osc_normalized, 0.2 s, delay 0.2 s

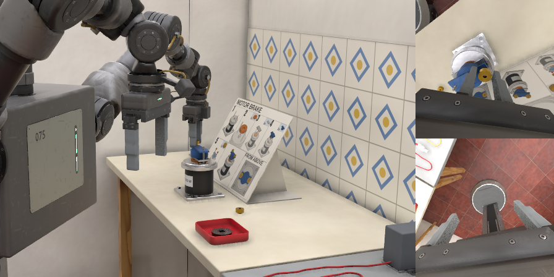R 342 -42 335, 0 0 -100, -6 -100 0, 110. L 149 856 168, 0 0 -100, 8 100 0, 31. Camera 785 -1153 621, -28 94 -21, 96 29 1

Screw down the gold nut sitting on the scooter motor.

[0.000, 0.000, 0.000, 0.000, 0.000, 0.000, -1.00, 0.000, 0.000, 0.000, 0.000, 0.000, 0.000, 0.80]
